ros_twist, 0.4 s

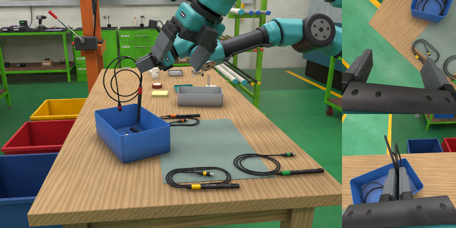R 1006 -119 247, 90 9 -43, 17 -97 15, 6. L 885 223 330, 51 -18 -84, -73 -60 -31, 94. Camera 883 911 445, 3 -94 -33, -100 -2 -1

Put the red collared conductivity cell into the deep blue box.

right_twist: {linear: {x: 0.004, y: -0.037, z: -0.130}, angular: {x: -0.95, y: 0.09, z: 0.43}}
right_gripper: {position: 0.000}
left_twist: {linear: {x: 0.000, y: 0.000, z: 0.000}, angular: {x: 0.00, y: 0.00, z: 0.00}}
left_gripper: {position: 0.094}
